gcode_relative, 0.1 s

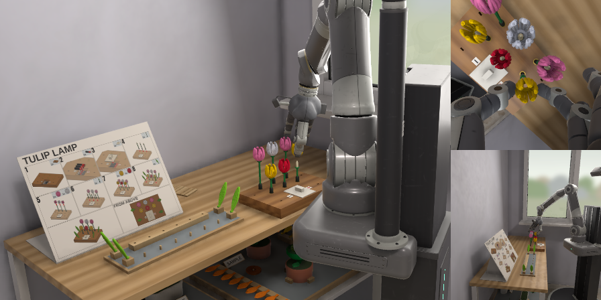R 349 -374 949, 18 2 -98, 41 -91 5, 29, tips 0 -27 176, 30 94 176, 0 26 178, -30 97 176. Base. Camera -342 1381 1608, 45 -83 -33, -89 -46 -6

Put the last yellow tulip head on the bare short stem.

G91 G1 X-0.2 Y0.4 Z-1.0 A0.0 B0.0 C0.0 S14.7
